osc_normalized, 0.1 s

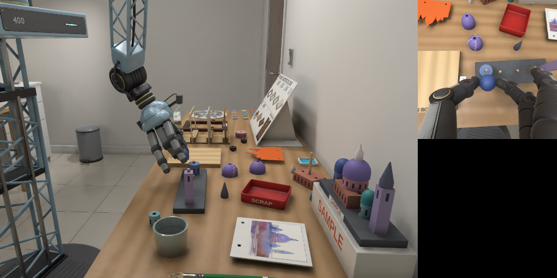R 578 78 91, 55 7 -83, 15 -99 1, 32, tips 0 -28 175, 30 99 174, 0 27 178, -30 99 174. Base. Camera 912 -757 410, -27 92 -30, 96 28 -1

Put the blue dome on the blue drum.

[-0.005, 0.005, -0.003, 0.000, 0.001, 0.008, 0.78, 0.000, 0.000, 0.000, 0.000, 0.000, 0.000, 0.000, 0.000, 0.000, 0.000, 0.000, 0.000, 0.000, 0.000, 0.000]
